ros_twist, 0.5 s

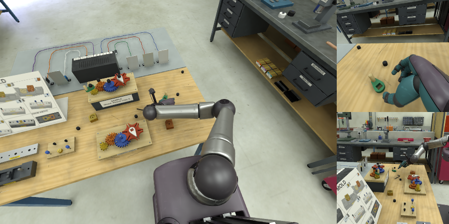R 585 56 59, 71 3 -71, 5 -100 0, 30, tips 15 16 124, 15 78 125, 6 44 74, -10 40 66, -21 38 59. Base. Camera 11 142 836, 53 -9 -85, -17 -99 0

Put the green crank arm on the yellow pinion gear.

twist: {linear: {x: 0.072, y: 0.004, z: -0.070}, angular: {x: 0.00, y: 0.00, z: 0.00}}
gripper: {position: 0.030}
thumb: {thumb_x: 0.000, thumb_y: 0.000, thumb_z: 0.000}
index: {index_x: 0.000, index_y: 0.000, index_z: 0.000}
middle: {middle_x: 0.000, middle_y: 0.000, middle_z: 0.000}
ring: {ring_x: 0.000, ring_y: 0.000, ring_z: 0.000}
little: {little_x: 0.000, little_y: 0.000, little_z: 0.000}
cmd_vel: {linear: {x: 0.000, y: 0.000}, angular: {z: 0.000}}
